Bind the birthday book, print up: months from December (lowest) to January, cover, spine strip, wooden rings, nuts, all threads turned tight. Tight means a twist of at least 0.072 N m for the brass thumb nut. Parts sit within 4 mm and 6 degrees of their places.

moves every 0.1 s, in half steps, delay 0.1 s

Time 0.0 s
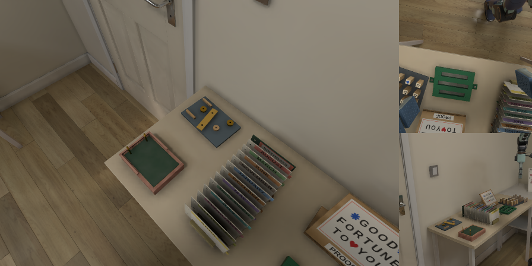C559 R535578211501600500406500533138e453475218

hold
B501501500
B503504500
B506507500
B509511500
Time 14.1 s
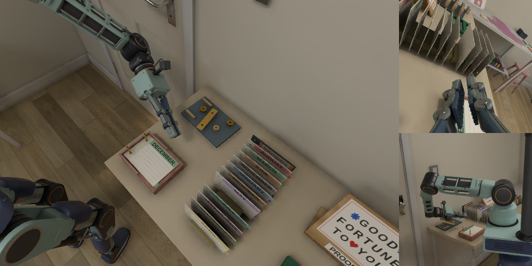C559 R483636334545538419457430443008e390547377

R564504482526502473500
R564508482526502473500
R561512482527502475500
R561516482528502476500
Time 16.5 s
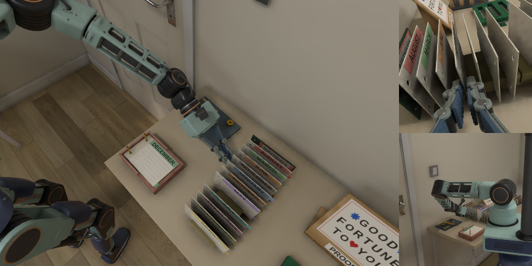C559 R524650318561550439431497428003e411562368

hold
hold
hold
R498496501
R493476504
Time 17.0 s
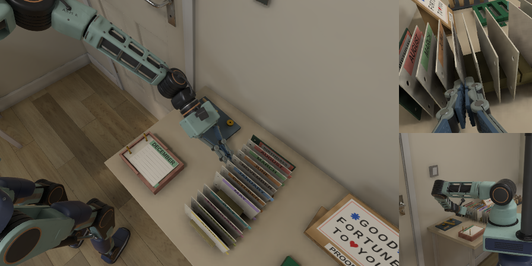C559 R524650318561550439431497428002e411562367

R487456513
R464452533
R440458555497500502500
R426464571495500503500
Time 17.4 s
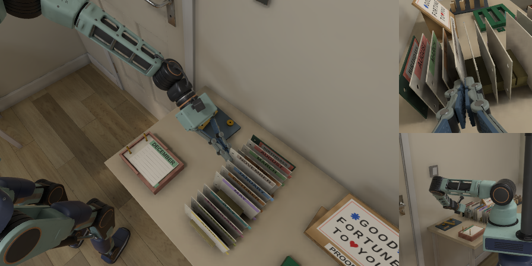C559 R520642322562551440431498427002e406555371

R422468575495500503500e427468530
R422472573495502503500e427476526
R422472568493500504500e431476521
R428480548483498510500e452482513
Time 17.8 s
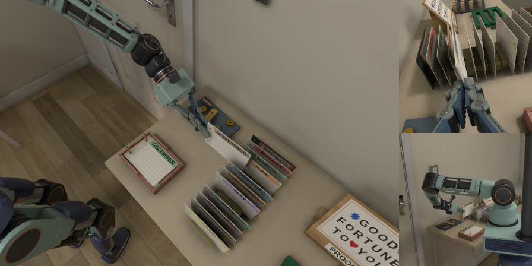C559 R504635338561550439432494427002e390547377

R437492524474498516500
R446500507470498520500
R453504496469496521500
R458506493470496523500
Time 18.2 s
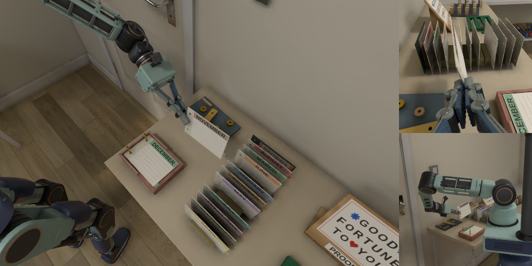C559 R489632344558546432435475428002e382545379

R460506492470498523500
R459506490471498525500
R458506488471498525500
R459506490471500525500
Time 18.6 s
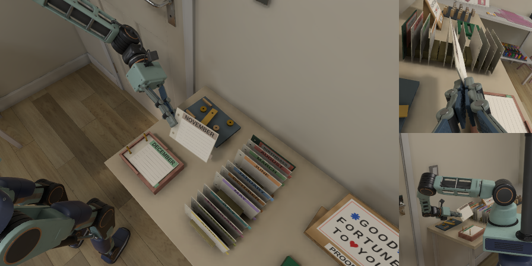C559 R480634343552539424445448435002e381546380

R458508493472500527500
R460506492473500525500
R459506490473502525500
R457506491473502528500e503518501
